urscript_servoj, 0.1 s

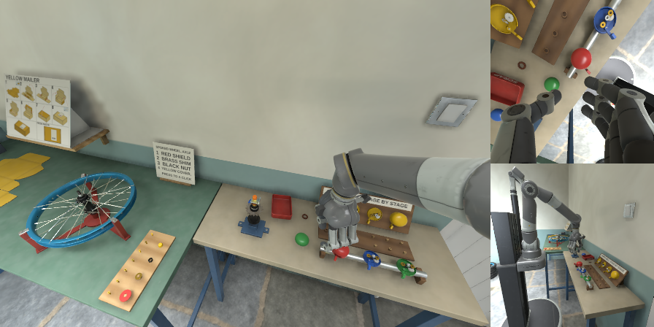R joints -87 -12 -81 127 -36 65 154, 440 -11 154, 2 -5 -100, -90 -43 0, 39, tips 0 -32 175, 30 30 177, 0 30 178, -30 30 178. Torso joints 653. Base. Camera 24 176 734, 76 17 -62, 22 -98 0
servoj([-1.5171, -0.2142, -1.4056, 2.2134, -0.6273, 1.1353, 2.6845])
rq_move(190)
set_thumb([0.000, -0.032, 0.175])
set_index([0.030, 0.030, 0.177])
set_middle([0.000, 0.030, 0.178])
set_ring([-0.030, 0.030, 0.178])
set_torso([0.653])
set_base([0.000, 0.000, 0.0000])

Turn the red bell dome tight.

servoj([-1.4214, -0.1912, -1.3346, 2.2066, -0.6024, 1.1333, 2.6434])
set_ring([-0.030, 0.029, 0.177])
set_base([0.000, 0.000, 0.0001])
